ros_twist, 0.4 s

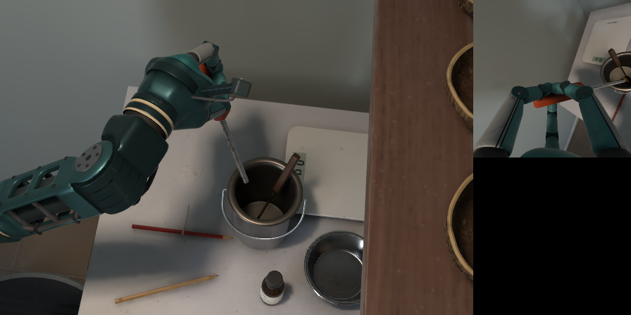R 319 -403 355, 71 -31 -63, -60 20 -78, 10, tips 0 -6 151, 6 3 149, -24 14 152. Camera -213 -483 1183, 44 4 -90, 12 -99 2

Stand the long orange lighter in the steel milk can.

twist: {linear: {x: -0.047, y: -0.078, z: -0.035}, angular: {x: 0.08, y: -0.27, z: -0.05}}
gripper: {position: 0.014}
thumb: {thumb_x: 0.000, thumb_y: 0.000, thumb_z: 0.000}
index: {index_x: 0.000, index_y: 0.000, index_z: 0.000}
middle: {middle_x: 0.000, middle_y: 0.000, middle_z: 0.000}
